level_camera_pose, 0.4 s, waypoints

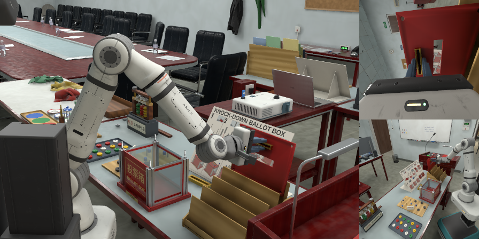R 269 467 1138, 77 18 61, -14 98 -11, 15. Base. Camera 755, 1 32 95, 100 -2 0
R567617535577518561486598489015 B500500500

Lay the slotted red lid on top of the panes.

R572589543585521548484598485000
